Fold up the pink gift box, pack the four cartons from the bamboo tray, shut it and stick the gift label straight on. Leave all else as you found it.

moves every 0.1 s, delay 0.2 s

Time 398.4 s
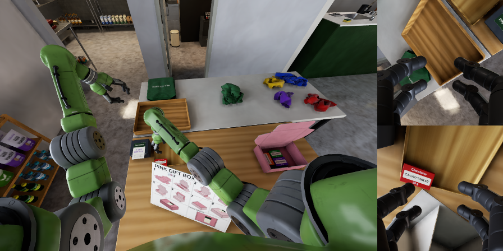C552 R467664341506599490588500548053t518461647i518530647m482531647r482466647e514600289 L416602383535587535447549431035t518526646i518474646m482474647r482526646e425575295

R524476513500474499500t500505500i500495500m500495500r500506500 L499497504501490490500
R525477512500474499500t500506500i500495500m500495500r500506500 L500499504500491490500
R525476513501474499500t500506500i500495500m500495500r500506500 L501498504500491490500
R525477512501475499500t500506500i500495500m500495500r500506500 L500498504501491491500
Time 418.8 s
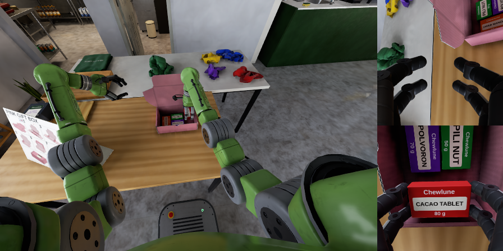C552 R500646389495600499489501599077t518453647i518546647m482546647r482453647e527592316 L415600391552565556509561422035t518526646i518474646m482474647r482526646e420581291

R501522498
R501516499
R501512499
R501506499e500505502
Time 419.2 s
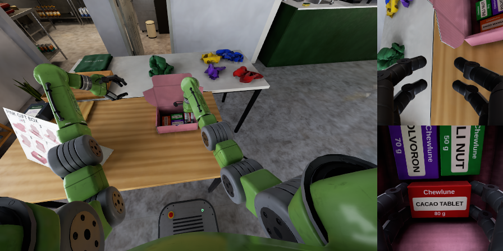C552 R500657390495600499489500599077t518453647i518546647m482546647r482453647e527597316 L415600391552564556509561422035t518526646i518474646m482474647r482526646e420581292

Re500504502
hold
hold
Rt500506500i500490500m500489500r500512500
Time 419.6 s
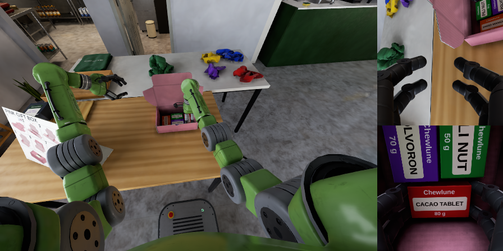C552 R500658390495600499489500599077t518453647i518546647m482546647r482453646e527598316 L415598391552564556509561422035t518526646i518474646m482474647r482526646e420581292

Rt500502500i500497500m500496500r500504500
Rt500499500i500501500m500501500r500499500
Rt500499500i500501500m500501500r500499500
Rt500498500i500502500m500502500r500498500
Rt500498500i500502500m500502500r500498500
Rt500495500i500505500m500505500r500495500
Rt500496500r500496500
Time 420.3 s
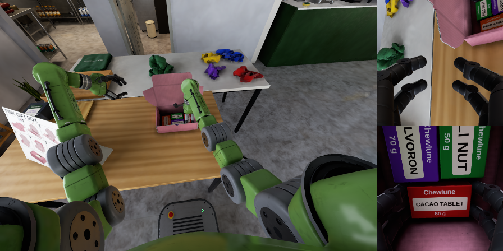C552 R500659390495600499489500599081t518451647i518548647m482548647r482451647e527598316 L415599391552564556509561422035t518526646i518474646m482474647r482526646e420581292

hold
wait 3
R501498499
R501488498501500501500
R501475498503500501500
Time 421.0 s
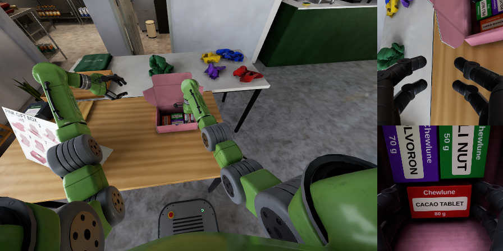C552 R500659390495600500489500599090t518447647i518553647m482553647r482447647e527598316 L415599391552564556509561422035t518526646i518474646m482474647r482526646e420581292

R502461498505500501500
R503452498506500501500
R512450499508499504500
R524454499509499506500
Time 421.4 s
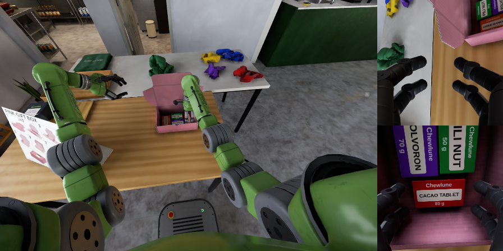C552 R500649390494600504489495599090t518447647i518553647m482553647r482447647e528597314 L415599391552564556509561422035t518526646i518474646m482474647r482526646e420581292

R536462500509498509500
R544467501509497511500
R547470501510497512500
R546470503510497513500
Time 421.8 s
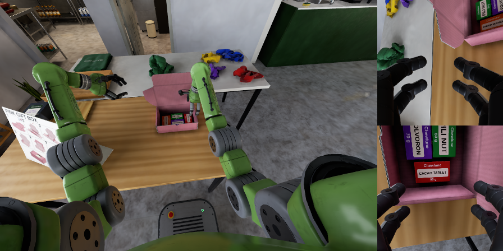C552 R509630390485597517489481598090t518447647i518553647m482553647r482447647e535595309 L415598391552564556509561422035t518526646i518474646m482474647r482526646e420581292

R543471507510496513500
R539472511511495513500
R535473515511495513500
R531475519511494513500
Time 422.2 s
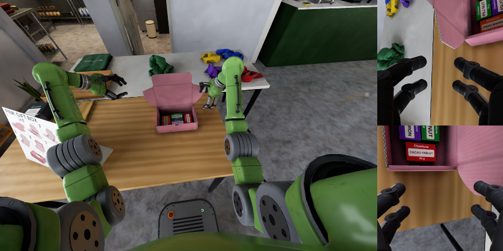C552 R527617392467589530489464593090t518447647i518553647m482553647r482447647e547596305 L415598391552564556509561422035t518526646i518474646m482474647r482526646e420581292

R528476520511494513500
R525478520510495512500
R520482516509495510500
R515486512507496508500
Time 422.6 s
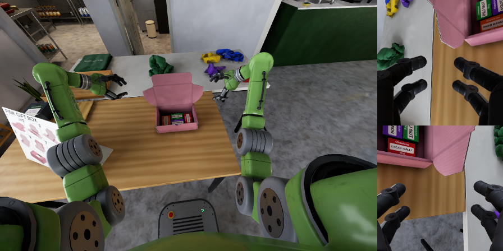C552 R540605400448575540490448584090t518447647i518553647m482553647r482447647e559594308 L415598391552565556509561422035t518526646i518474646m482474647r482526646e420581292

R508492506
hold
hold
hold
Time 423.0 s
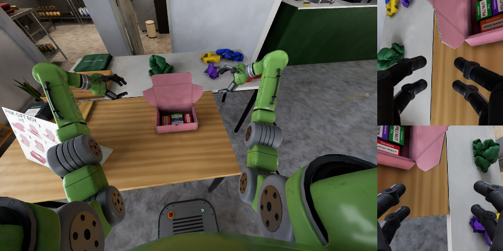C552 R547599406437565544491439579090t518447647i518553647m482553647r482447647e565591311 L415598391552565556509561422035t518526646i518474646m482474647r482526646e419581292

hold
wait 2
R499500499
hold
hold
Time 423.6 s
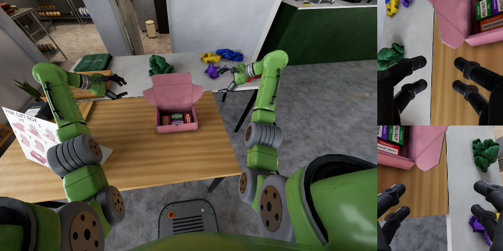C552 R547599406438565544492439579090t518447647i518553647m482553647r482447647e565591311 L415598391552565556509561422035t518526646i518474646m482474647r482526646e420581292

hold
R492493502495501505500t500509500i500495500m500495500r500506500e500496509 L507493503496499494500t500496500i500504500m500504500r500496500
R484487505489502510500t500515500i500489500m500489500r500511500e500488515 L514488509492497487500t500497499i500505499m500505499r500495499e496488516
R480485507487503512500i500488500m500488500r500512500 L517486512490497485500t500499500i500502500m500502500r500499500e495491520
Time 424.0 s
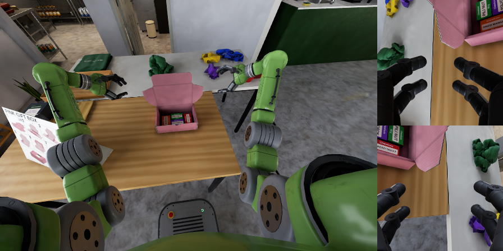C552 R546599406438565544492439579090t518447647i518553647m482553647r482447647e565591311 L415598391552565556509561422035t518526646i518474646m482474647r482526646e420581292

R480486507487503513500t500507500i500488500m500488500r500512500e499489508 L517487512490497485500t500499500i500501500m500502500r500499500e496491519
R481486507487503513500i500488500m500488500r500512500e499494508 L516486511491497485500t500496500i500506499m500506499r500495499e497490517
R481486506487502512500t500501500i500488500m500488500r500512500 L517487510491497485500t500501500i500501500m500501500r500499500e497491516
R481484506487502512500t500506500i500488500m500488500r500512500e498485510 L517486510491497485500t500497500i500506499m500506499r500494499e498492516
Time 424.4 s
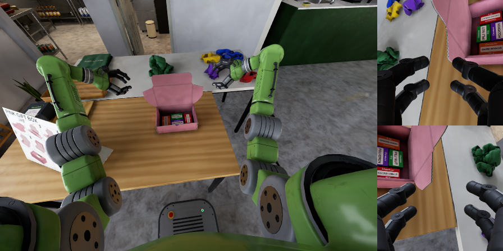C552 R538594409429560536504453588064t518461647i518541647m482541647r482459647e565586317 L422594396562560550523547415030t518523646i518477646m482477646r482523646e418577298

R480486505487503512500t500512500i500488500m500488500r500512500 L518487510491496485500t500501501i500498501m500498501r500501501e499494516
R472491504488503512500t500512500i500495500m500495500r500505500 L525491511491497486500e504502515
R464493502490502510500t500512500i500494500m500495500r500505500e494497505 L534494511493498489500e510506512
R461504498494501506500t500503499i500494499m500494499r500505499 L538504508496498493500m500498500
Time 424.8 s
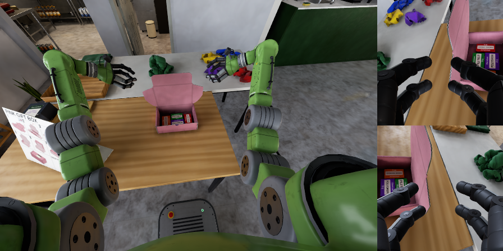C552 R530589412419553527515473595045t518466647i518528647m482528647r482473647e563580323 L429588401573552545536527411023t518521646i518481646m482482646r482519646e417573305

R462508495t500505498i500488497m500488497r500512497 L539509505r500501500
R465513493t500502500i500498500m500499500r500501500 L535513502
R469512494t500506499i500496499m500497499r500503499 L531512501
R474512495t500500501i500505502m500505502r500495502 L526511501
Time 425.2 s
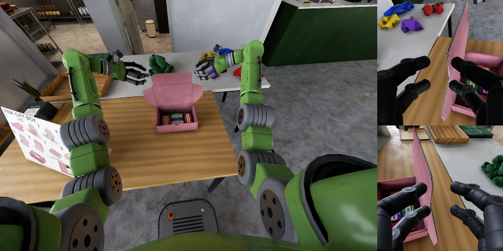C552 R514588412415547524518484597028t518476646i518520646m482520646r482480646e557581323 L445588404577547543540516410027t518522647i518479647m482478647r482521646e424577307

R479510496i500504501m500503501r500497501 L521510501
R488505497 L513505501
hold
hold
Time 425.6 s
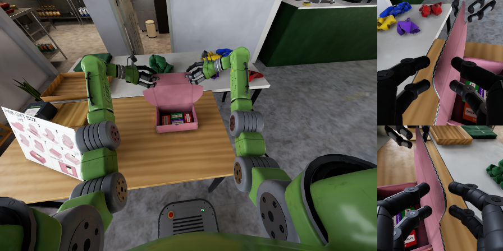C552 R502593411415547524518483597025t518479646i518520647m482521646r482479646e551586322 L456593406577547543540517410027t518522647i518479647m482478646r482522646e430582306

hold
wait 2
L499500498
L498500498
hold
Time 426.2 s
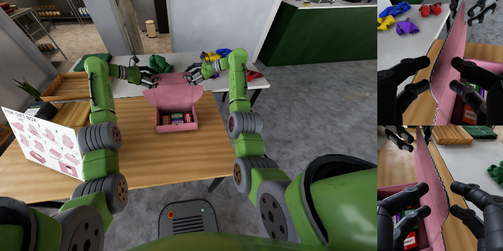C552 R501594411415547524518483597028t518478647i518522647m482522647r482478646e550587321 L458594406577547543540517410027t518522647i518479647m482478646r482522646e430583306

hold
hold
Rt500504500i500495500m500495500r500504500 L500499499t500495500i500505500m500504500r500496500
Rt500505500r500505500 Lt500494500m500505500r500495500
Ri500495500m500495500 Lt500494500i500505500
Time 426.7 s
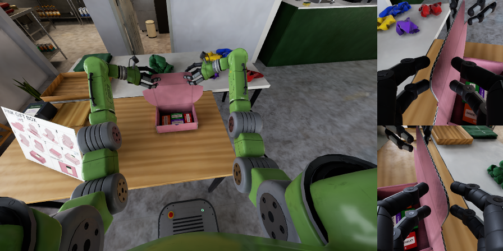C552 R501594411415547524518483597028t518478647i518522647m482522647r482478646e550587321 L457594406577547543540517410027t518522647i518479647m482478646r482522646e430583306

Rt500505500i500494500m500495500r500505500 Lt500494500i500505500m500505500r500495500
Rt500505500i500495500m500495500r500505500 Lt500494500i500505500m500505500r500495500
Rt500505500i500494500m500495500r500505500 Lt500494500i500505500m500505500r500495500
Rt500505500i500494500m500495500r500505500 Lt500494500i500505500m500505500r500495500
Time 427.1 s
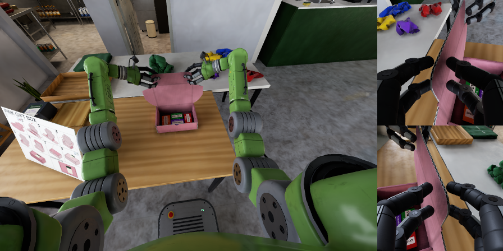C552 R501594411415547524518483597015t518484647i518515647m482516647r482484647e550587321 L457594406577547543540517410013t518514647i518485647m482484647r482516647e430583306

Rt500505500i500494500m500495500r500505500 Lt500494500i500505500m500505500r500495500
Rt500505500i500494500m500495500r500505500 Lt500495500i500505500m500505500r500495500
Rt500505500i500499499m500494500r500505500 L500501498t500500499i500506500m500505500r500495500
R500501498t500505500m500499500r500505500 L500503499i500501499m500502500r500495500
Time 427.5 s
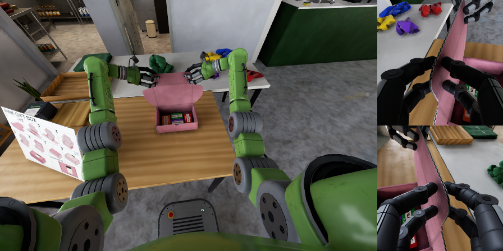C552 R501594411415547524518483597004t518490647i518510647m482510647r482490647e550587321 L457594406577547543540517410002t518508647i518490647m482489647r482511647e430583306

R499503498t500503499i500492497m500494498r500505498 L501505499t500495498i500505498m500504498r500497499
R499503499t500510494i500479490m500482490r500516491 L501506499t500485494i500517491m500516492r500485492
R500503500t500517489i500468482m500470482r500525484 L500507499t500479490i500529484m500527484r500475485
R500504500t500520488i500465479m500467479r500528482 Lt500477487i500533479m500532480r500471481
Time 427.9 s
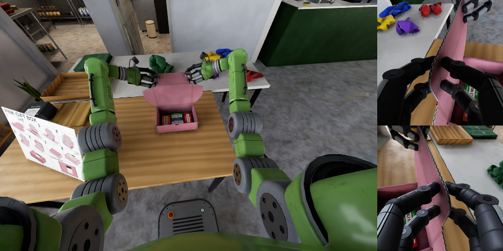C552 R501594411415547524518483597000t518494647i518510647m482509648r482493647e550587322 L457595406577547543540517410000t518507647i518491647m482491647r482507647e430583307

Rt500519489
R501504499 L499506500r500473483
Lt500479488i500533479
Ri500467479
hold
R501505499 L499507500
hold
L499506500
L499506500
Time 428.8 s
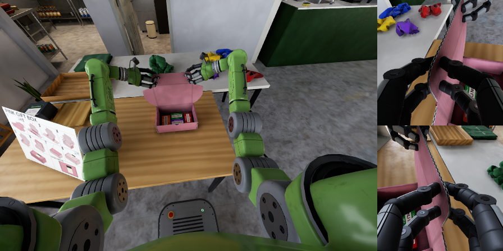C552 R500594412415546524518483597000t518495645i518508647m482508646r482495645e550587322 L457595407577546543540518410000t519505646i518492647m482492646r482505645e430584307

R501505499502500499500 L499506499501500501500
R501505495509498500500 L499507495508502502500
R502506492515496500500 L500508492514504504500
R502506491518496500500 L500507491516504505500r500474484
R502506492518496500500 L500507492517504504500
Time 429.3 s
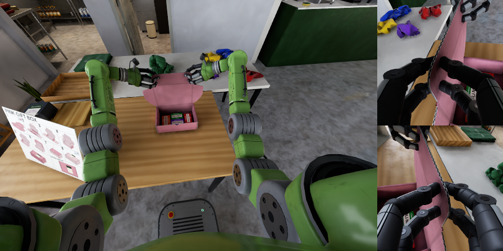C552 R501594411414544526517477596000t518495645i518508647m482508646r482494645e550589321 L457595406578544545538523411000t519505646i518492647m482492646r482505645e430586306

R502506493518495500500 L500507492517504504500
R502506493518495500500 L500508492517505505500
R502506493518495499500 L500508492517505506500
R502506493518496498500 L500509492517505506500
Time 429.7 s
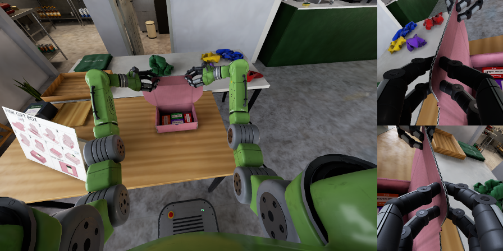C552 R501595407412536531511453588000t518495645i518508647m482506646r482494645e551598316 L458596403578536550531547417000t519504646i518491647m482492646r482505645e430594300

R502507493519496498500 L500509493517505506500t499481489
R501507494519495498500 L500509493517504507500
R501507495518495498500i500468481m500470481 L500509493517504507500
R501506495518496497500 L500509494516504508500
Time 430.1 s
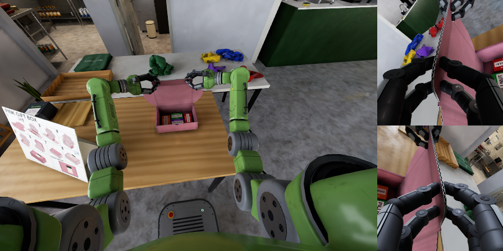C552 R501596404411529534505432573000t518495645i518508646m482506646r482493646e552605311 L458597400580529553521569431000t519504646i518491647m482493646r482506645e431601296

R501506495518496496500 L500509494516504509500
R501506495518496495500 L500509494516504510500
R501506496518497493500 L500509495515504511500
R501506496518497492500 L500509496514504511500r501472482
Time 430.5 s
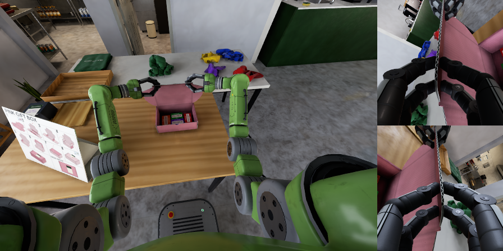C552 R502599402409523534498415552000t518495645i518507646m482506646r482493646e552610308 L458599397580523555510585449000t518504646i518492646m482493646r482506646e432607293

R500506497517497492500m500472481r500530481 L500509496514503512500
R500506498517498493500 L500510497515502512500
R500506498517499493500 L500510497515502512500
R500506498518500494500 L500510498515501511500m501528482
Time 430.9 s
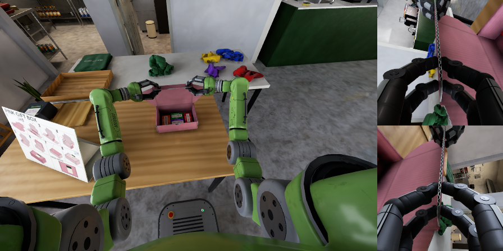C552 R502601400410524536486405529000t518494646i518507646m482505646r482492646e552613306 L458602396580523556494595469000t518505646i518492646m482494645r482506646e432610291

R500506499518501495500i500471482m500473482 L500510498516500510500
R500505500518501495500 L499510499517499510500
R500506500519502496500i500471484m500474483 L499510500517499509500
R500507500519502497500 L499510500517499509500
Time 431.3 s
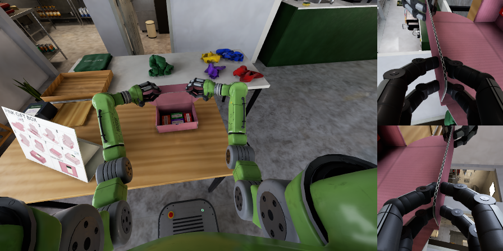C552 R502604400411521540478403503000t518493646i518506645m482504645r482492647e551617302 L458605395577521560480598492000t518505646i518493646m482494645r482507646e433614288

R500508501519502497500t500521488i500472484m500474484r500532479 L499510500517498508500t500479488i501531481m501527484r501470481
R500510502519503497500 L499510501517497508500
R500511502519503498500 L499510502517497507500
R500512502518504498500 L499509502517497507500
